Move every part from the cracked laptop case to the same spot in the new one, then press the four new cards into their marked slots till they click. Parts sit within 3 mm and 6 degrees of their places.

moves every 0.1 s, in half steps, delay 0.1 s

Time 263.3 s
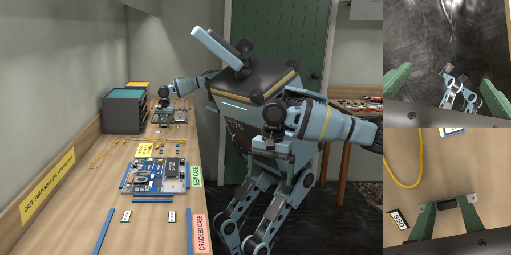C516 R457648750500600500400500497038e531573746 L560614491500600500413500550110e635574480

R501450502e513494500
R504450507500506500500
R507464518500518500500
R513478528500528500484
R517488533500534500500
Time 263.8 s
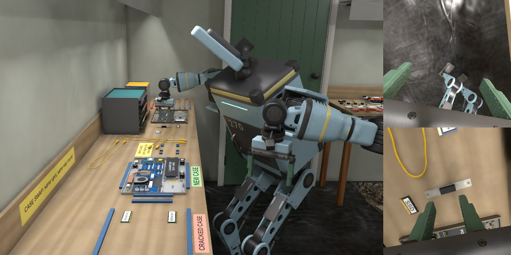C516 R458638753500600500400500506038e534571745 L560614491500600500413500550110e635574480

R519492534498538501500
R520492536498538501500
R520492536500536500500e513504500
R518494537500536500500
R518494537500538500500
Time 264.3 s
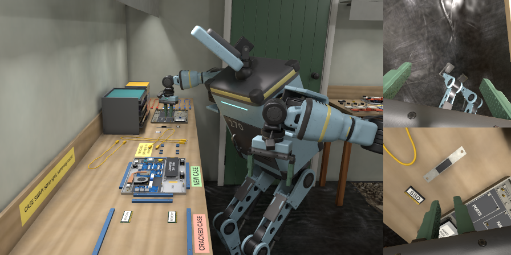C516 R463635763500600500408500539022e538570745 L560614491500600500413500550110e635574481

R520494536499538498500
R520494536499536498500
R518496537500536500500
R518498537500538500500
R520498536500538500500
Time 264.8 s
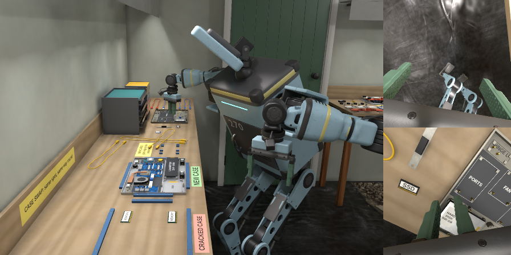C516 R468634773500600499428501569022e539570745 L560614491500600500413500550110e635574481

R519498534502536499500
R517500535502536499500
R518500537500538500500
R518500537500536500500
R520502536500536500500e500508500
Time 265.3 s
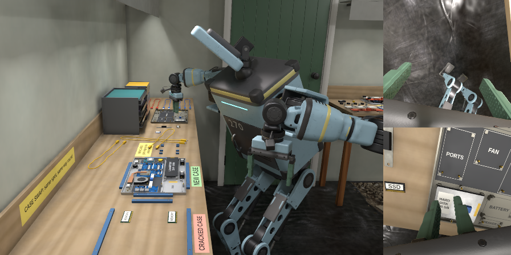C516 R473633783500600499457501590022e540569745 L560614491500600500413500550110e635574481

R519502534500538500500
R517502533500538500500
R515502530500536500500
R514508525500530500500
R511516522500520500500
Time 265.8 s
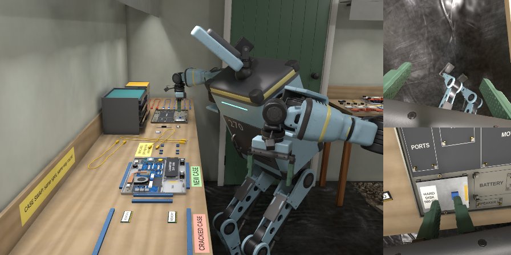C516 R478634792500600499491501600022e539570745 L560614491500600500413500550110e635574481

R509520516500510500500
R505520509502504499500
R501516504
R500508500
hold
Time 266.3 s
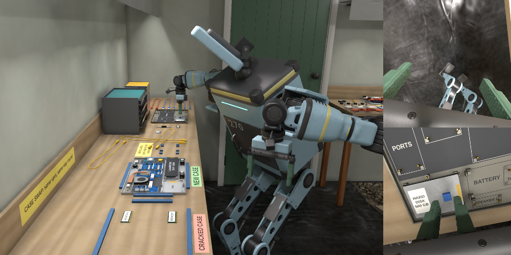C516 R480639795501600499498501600022e537572745 L560614491500600500413500550110e635574481

R500500500
hold
R500506500
R500516500
R498524501
R498524501
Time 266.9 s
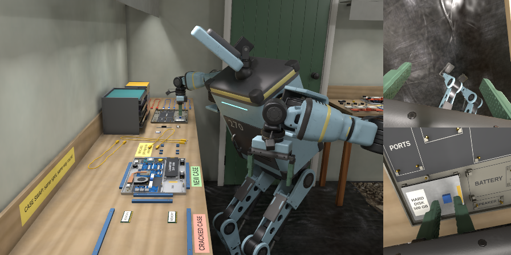C516 R480641795501600499498501600022e537573745 L560614491500600500413500550110e635574480

R500520500
R500516500
R500510500
R500504500
hold
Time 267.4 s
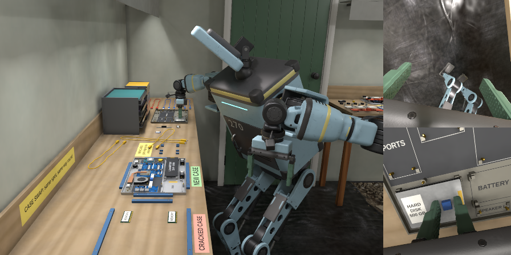C516 R479646795501600499498501600022e536576745 L560614491500600500413500550110e635574480

R500500500501500502487
hold
hold
hold
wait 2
R500488500
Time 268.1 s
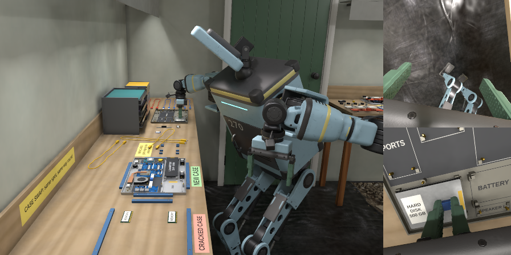C516 R479646795500600500498500600013e537576745 L560614491500600500413500550110e635574480

R500474497
R499458493
R494448481
R483460449
R473478416
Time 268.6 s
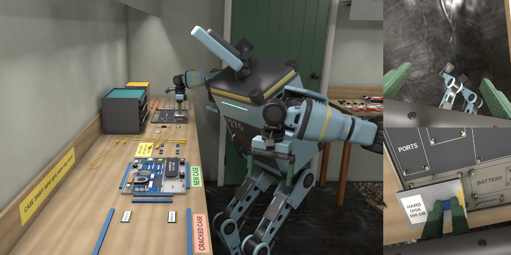C516 R478636792500600500498500600013e539571745 L560614491500600500413500550110e635574480

R467488399
R467490397497500500500e516492497
R469490395
R470490394
R472492393
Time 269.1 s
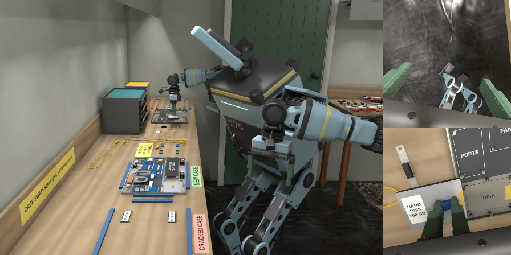C516 R470633764500600500498500600013e544567744 L560614491500600500413500550110e635574480

R474492393
R477492393e486498502
R477492393e481502503
R480494393e471500503
R482494392498498501500e466500503
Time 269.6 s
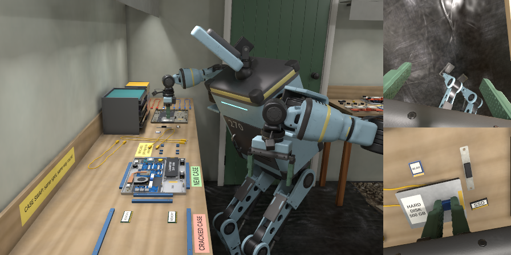C516 R464631735500600500498500600013e540565744 L560614491500600500413500550110e635574480

R482494392e457500502
R484494392e449502502
R487494393e439504499
R489496391e433512499
R492496392
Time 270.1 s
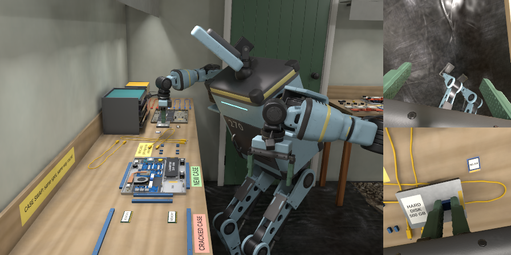C516 R460629705500600500497500600013e527565745 L560614491500600500413500550110e635574480

R494496392
R496498390
R497498389
R499498391
R502498391
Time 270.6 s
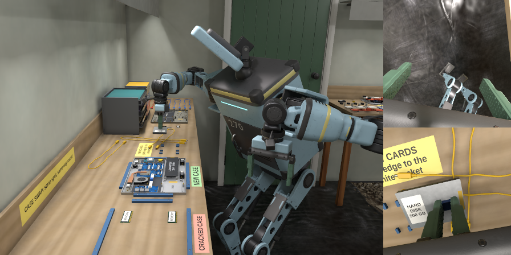C516 R459629675500600501497499600013e503569741 L560614491500600500413500550110e635574480

R504500391
R506500390
R507500391499500498500
R510500392e405526410
R513502392e414522402
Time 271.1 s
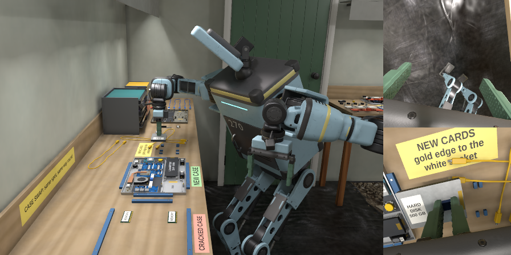C516 R460629645500600501497499600013e474578723 L560614491500600500413500550110e635574480

R514500390e423524397
R517504391e432520390
R518504392e444518388
R520502394e455518386
R523502394e465514385
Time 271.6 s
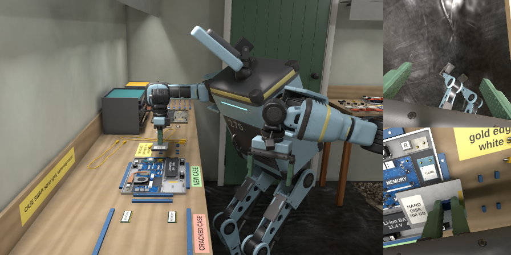C516 R465629615500600501497499600013e454584694 L560614491500600500413500550110e635574480

R524506393e474508386
R524506395e485508387
R527504396
R530506396
R531506395
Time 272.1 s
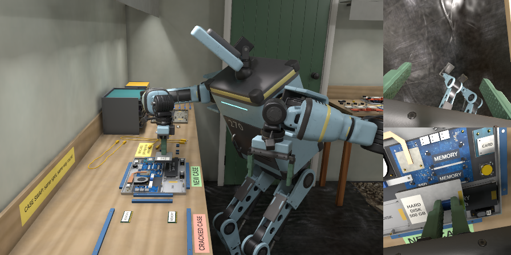C516 R472631586500600501497499600013e448587662 L560614491500600500413500550110e635574480

R532506396
R532508399
R532510405e529496404
R528516421
R520522443
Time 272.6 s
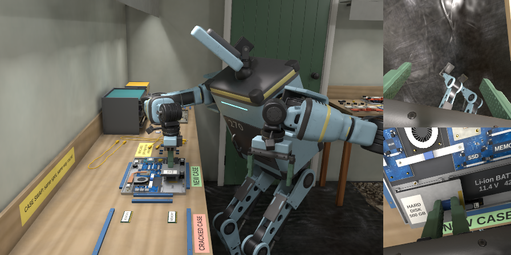C516 R481634559500600501497499600013e454588633 L560614491500600500413500550110e635574480

R509524471
R502520490
R500512497
hold
hold
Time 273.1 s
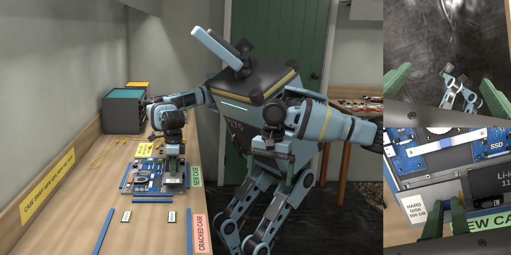C516 R483639553500600500497500600013e457590625 L560614491500600500413500550110e635574480

hold
R497508503
R497518503502498499500
R497522503
R498518501
R501516502
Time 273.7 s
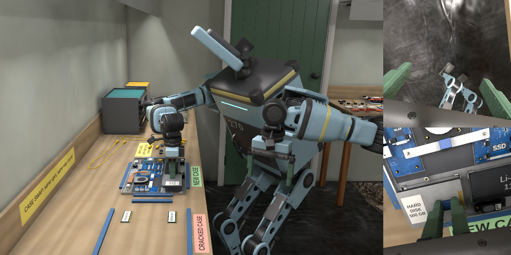C516 R482642554500600501496499600013e457592626 L560614491500600500413500550110e635574481

R501514502
R500512500
R499508498
R500504500
hold
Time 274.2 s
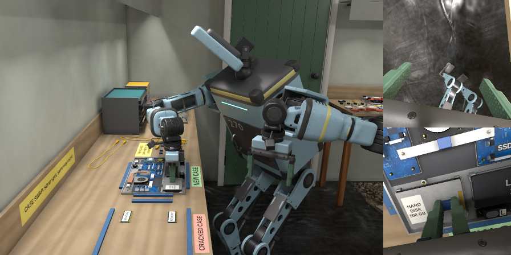C516 R482645554500600501496499600013e458594626 L560614491500600500413500550110e635574480

hold
R500502500500500500510
R500502500500500500509
hold
hold
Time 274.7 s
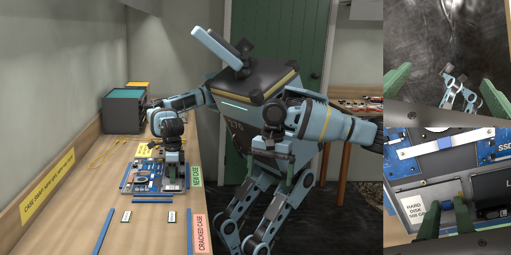C516 R482646554500600501496499600022e458594626 L560614491500600500413500550110e635574480

R500498500
R500488500
R500476500
R500460503
R496452514e489470509
R485462544500490500500e477472541
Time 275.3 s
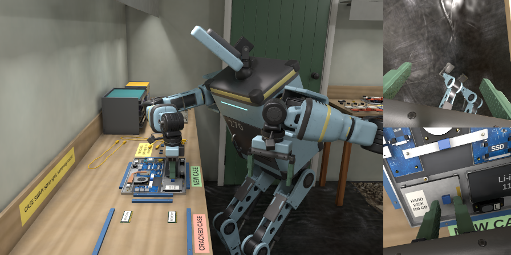C516 R482639554500600501496499600022e457592626 L560614491500600500413500550110e635574480

R476478576500480500516
R471486596500478500500
R469490600500478500500
R471492598502476499500
R474492599502476499500
